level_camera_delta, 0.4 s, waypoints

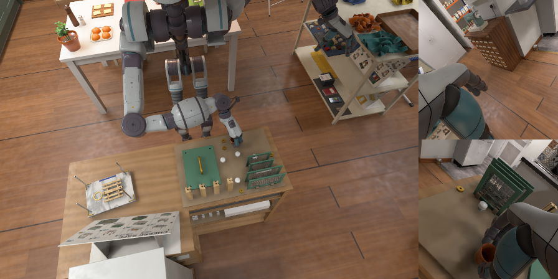R 93 1166 700, 0 100 -1, 43 0 -90, 32, tips 21 30 153, 33 83 155, 9 83 155. L 573 801 979, 1 100 0, -96 1 27, 119, tips 22 14 152, 30 -130 154, 6 -130 154. Base. Camera 1210, -3 86 52, 100 4 0

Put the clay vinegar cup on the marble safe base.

R460464482500502500486t501510498i499495499m500495499 L500500500 B500500500
